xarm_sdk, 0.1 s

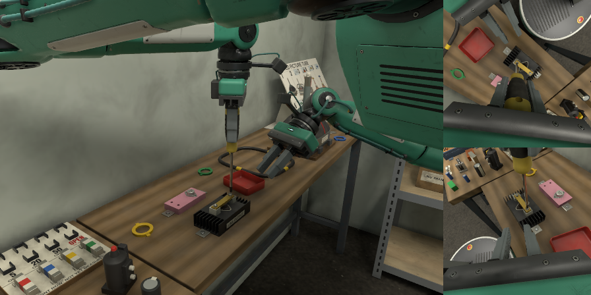R 391 32 102, 2 77 -63, 100 -3 -1, 24. L 419 110 198, 0 1 -100, -75 66 0, 31. Camera -116 492 414, 78 -51 -35, -55 -83 0
right.set_servo_cartesian([391.1, 32.4, 102.2, -179.0, -50.6, 87.4])
right.set_gripper_position(184)
left.set_servo_cartesian([418.9, 109.8, 197.5, 179.9, 0.4, -131.0])
left.set_gripper_position(242)

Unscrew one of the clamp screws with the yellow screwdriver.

right.set_servo_cartesian([391.1, 32.2, 102.1, -179.0, -50.6, 87.4])
left.set_servo_cartesian([418.2, 111.5, 197.7, 179.5, 0.5, -159.1])
left.set_gripper_position(0)
